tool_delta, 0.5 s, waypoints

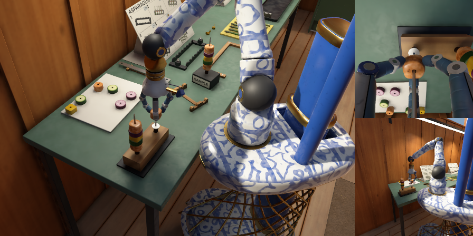R -48 731 824, 0 100 0, -85 0 -52, 33, tips 0 -24 146, 22 12 146, -21 12 146. Base. Camera 1676, 2 68 74, 100 -3 0

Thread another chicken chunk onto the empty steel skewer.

R500500492500500499506t500497500i503502500m497501500 B500500500
